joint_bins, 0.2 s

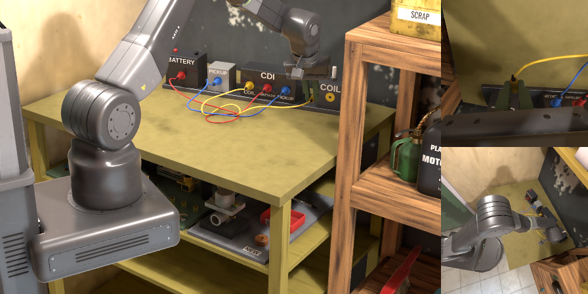R joints -22 55 66 5 39 -27, 710 208 82, 30 18 -94, -70 71 -9, 11. Torso joints 480. Base. Camera -347 -1293 811, 42 80 -43, 89 -46 -1

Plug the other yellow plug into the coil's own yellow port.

132 139 113 126 128 139 0 128 128 128 128
